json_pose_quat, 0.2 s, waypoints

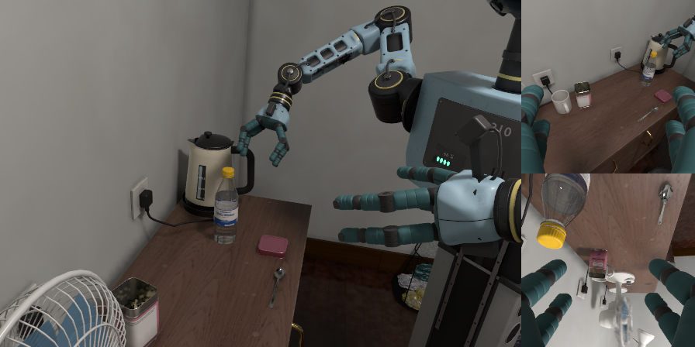R 281 -443 273, 59 30 -75, -52 85 -7, 73, tips 19 -45 131, 19 45 131, -19 45 131, -19 -45 132. L 481 90 449, 15 -92 -35, -99 -17 1, 112, tips 19 66 131, 19 -66 131, -19 -66 131, -19 66 131. Camera 864 367 679, -54 -73 -42, -82 56 8
{"right": {"position": [0.281, -0.443, 0.273], "rotation": [0.348, -0.266, 0.897, 0.065], "gripper": 0.073, "thumb": [0.019, -0.045, 0.131], "index": [0.019, 0.045, 0.131], "middle": [-0.019, 0.045, 0.131], "ring": [-0.019, -0.045, 0.132]}, "left": {"position": [0.481, 0.090, 0.449], "rotation": [0.369, 0.630, -0.529, 0.432], "gripper": 0.112, "thumb": [0.019, 0.066, 0.131], "index": [0.019, -0.066, 0.131], "middle": [-0.019, -0.066, 0.131], "ring": [-0.019, 0.066, 0.131]}}

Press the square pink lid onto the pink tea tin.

{"right": {"position": [0.265, -0.426, 0.232], "rotation": [0.251, -0.312, 0.915, 0.056], "gripper": 0.086, "thumb": [0.019, -0.052, 0.131], "index": [0.019, 0.052, 0.131], "middle": [-0.019, 0.052, 0.131], "ring": [-0.019, -0.052, 0.132]}, "left": {"position": [0.481, 0.090, 0.448], "rotation": [0.370, 0.630, -0.529, 0.431]}}
